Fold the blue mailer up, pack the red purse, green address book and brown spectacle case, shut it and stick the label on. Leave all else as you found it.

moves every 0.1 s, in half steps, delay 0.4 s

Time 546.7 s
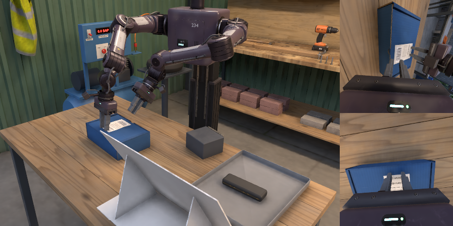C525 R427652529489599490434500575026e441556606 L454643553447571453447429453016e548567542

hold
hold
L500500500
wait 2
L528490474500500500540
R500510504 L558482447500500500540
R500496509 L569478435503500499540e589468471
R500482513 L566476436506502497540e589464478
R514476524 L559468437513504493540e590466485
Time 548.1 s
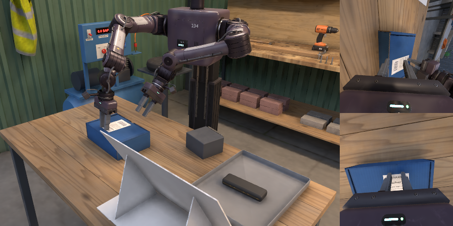C525 R427651530490599491434500575026e439555607 L467639540448573455446431452045e566561537

R503526506 L539456437538508480500e494470503
R500516504 L539454439538508480500
R498508504 L536454447535508482500
R498494504 L521472470522506489500
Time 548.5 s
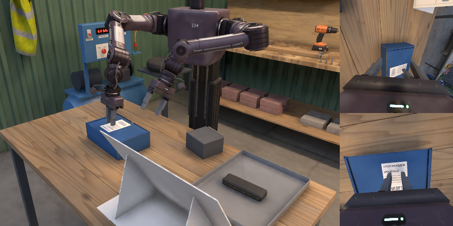C525 R434650536489599490434500575026e434552612 L478631526455586474436449442079e581555536

R502480505
R517474518 L501500503
R534482534
R534498534
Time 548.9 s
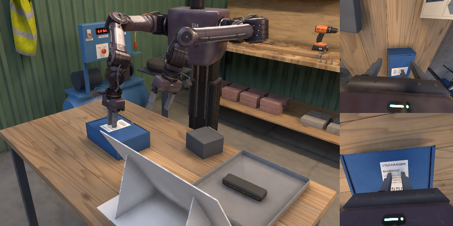C525 R434653537489599490434500575026e434554612 L486621512467595502427476436079e578548537

R525512525
R514524512
R504526505
R501516503 L501500503
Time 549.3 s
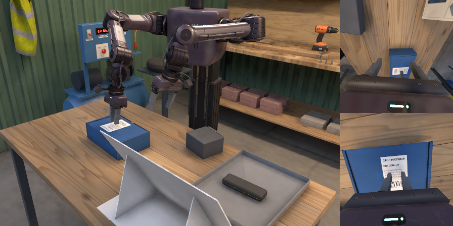C525 R438649540489599491434500575026e431550614 L487620510469595506426480436079e576547537

R501504503
R501484503
R501464503
R499468502
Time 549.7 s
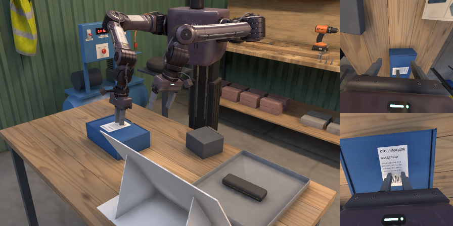C525 R441653543489599491434500575026e430552615 L487620510469595506426480436079e576547537

R500486504
hold
hold
hold
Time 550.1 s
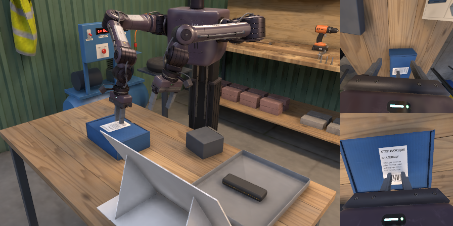C525 R441650543489599491434500575026e430550615 L487620510469595506426480436079e576547537

hold
R501500503
L502498505
hold
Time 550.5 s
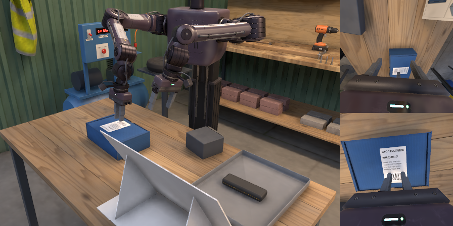C525 R441648543489599491434500575026e430550616 L487620510469595505426480436079e576547537

hold
hold
R486462517500500500540
R471428537500500500540e475458539
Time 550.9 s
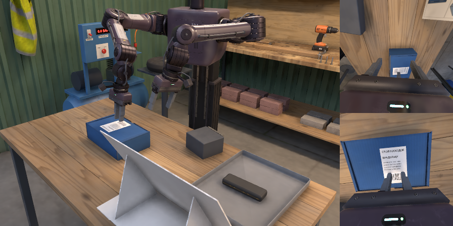C525 R441648543489599491434500575026e430550616 L487620511469595506426480436079e577547537

R460422553498502499540e466452554 L500496504
R454434564500500500540
R450442568500500500540
R449448570500500500535
R451450569
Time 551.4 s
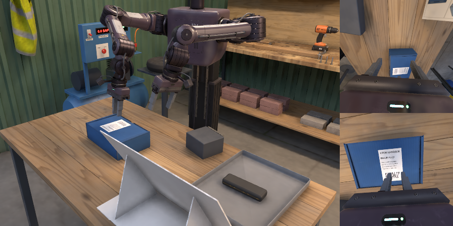C525 R438640546489599491434500575026e427545620 L487620510469595506426480436079e577547537

R451450569
R450448571
R455452567e491478563
R474470540e501480532
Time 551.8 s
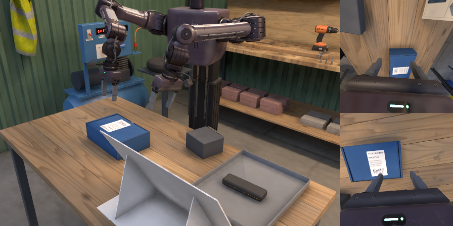C525 R427627561489599490434501575084e418537637 L487619511469595505426480436079e576547538

hold
R502500501
hold
hold
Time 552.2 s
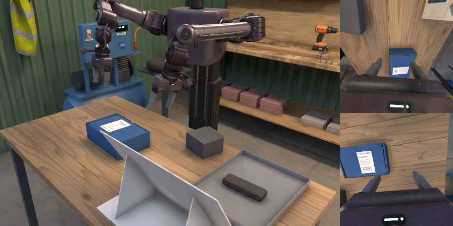C525 R416616575489599490434501575090e413533655 L487620511469595505426480436079e576547537

hold
hold
R502498501
hold
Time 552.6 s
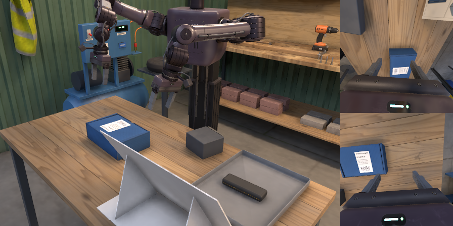C525 R415615577489599490434500575090e413533656 L487620510469595506426480436079e576547538

hold
hold
hold
hold
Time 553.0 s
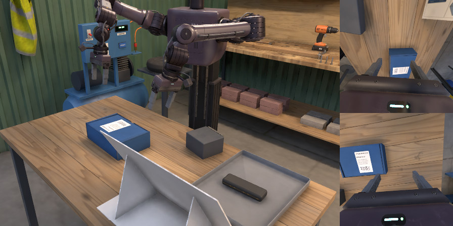C525 R415615577489599490434500575090e413533656 L487619511469595505426480436079e576547538

hold
hold
hold
hold
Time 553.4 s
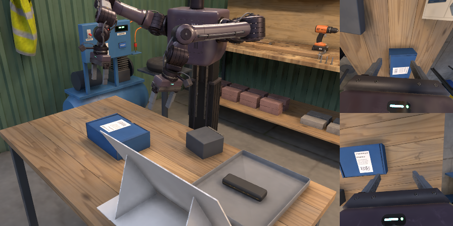C525 R415615577489599490434500575090e413533656 L487620511469595505426480436079e576547538

hold
hold
hold
hold
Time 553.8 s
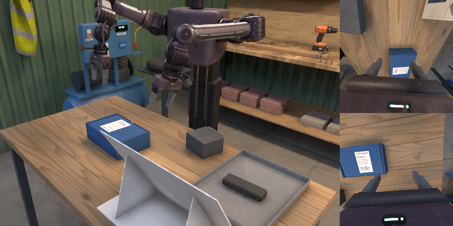C525 R415615577489599490434500575090e413533656 L487620511469595505426480436079e576547538

done
